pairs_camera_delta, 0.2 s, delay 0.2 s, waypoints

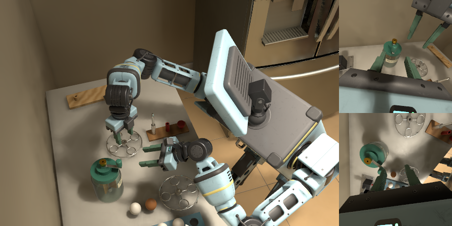R -164 84 1407, 2 68 74, 63 -58 52, 50. L -87 154 1363, -90 16 40, 16 -74 65, 52. Base. Camera 1372, -1 -67 -74

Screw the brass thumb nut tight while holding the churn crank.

R: position x=+5 y=-3 z=+1 rotation rx=+0.2 ry=-0.2 rz=-0.1 grip=+1 | L: position x=+4 y=-1 z=-3 rotation rx=+0.2 ry=-0.1 rz=-0.1 | base forward=+0 left=+0 turn_left=+0.0
